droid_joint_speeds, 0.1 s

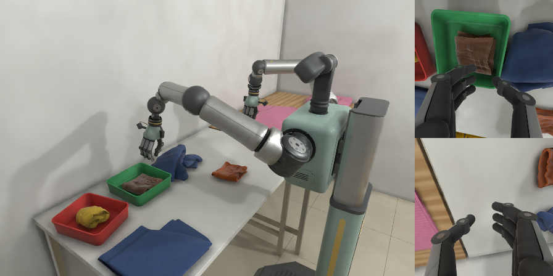R joints 142 54 -132 107 -81 30 50, 491 -346 187, 1 8 -100, 9 99 8, 32, tips 0 -26 145, 23 23 147, 0 24 146, -23 23 147. L joints 120 16 -130 62 -77 31 -138, 683 247 162, 9 11 -99, 2 -99 -11, 29, tips 0 24 145, 23 -22 146, 0 -22 147, -23 -22 146. Torso joints 618. Base. Camera -181 1050 764, 52 -75 -41, -82 -57 0

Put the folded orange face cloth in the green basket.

[0.00, 0.00, 0.00, 0.00, 0.00, 0.00, 0.00, 0.75, 0.000, 0.000, 0.000, 0.000, 0.000, 0.000, 0.000, 0.000, 0.000, 0.000, 0.000, 0.000, 0.09, 0.04, 0.05, 0.15, 0.06, 0.04, 0.10, 0.78, 0.000, 0.000, 0.000, 0.000, 0.000, 0.000, 0.000, 0.000, 0.000, 0.000, 0.000, 0.000, -0.002, 0.000, 0.000, 0.00]
